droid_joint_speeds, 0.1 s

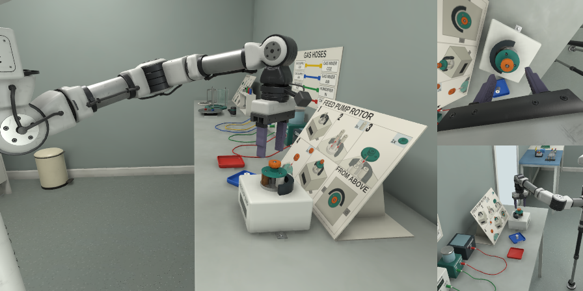R joints 8 103 82 86 78 99 13, 579 -439 181, 0 1 -100, -95 32 0, 62. Torso joints 627. Camera 4 -609 382, 83 46 -31, 48 -88 1

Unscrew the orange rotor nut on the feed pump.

[0.03, -0.02, 0.03, -0.09, 0.00, 0.02, 0.08, 0.46, 0.000]
